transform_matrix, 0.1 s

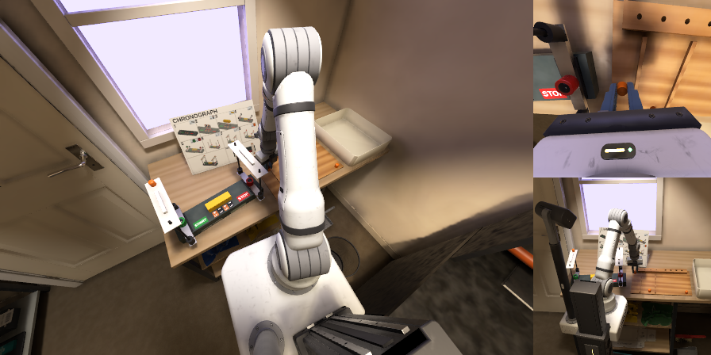R 498 -102 102, 0 0 -100, 28 -96 0, 18. Base. Head -23 54. Camera -10 122 776, 54 -23 -81, -39 -92 0
matrix: 0.959 0.285 -0.001 0.498 0.285 -0.959 -0.005 -0.102 -0.002 0.004 -1.000 0.102; gripper: 0.018
base: 0.000 0.000 0.000
head: -0.400 0.939

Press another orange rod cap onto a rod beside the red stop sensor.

matrix: 0.961 0.275 -0.006 0.530 0.275 -0.961 -0.002 -0.091 -0.006 0.001 -1.000 0.144; gripper: 0.000
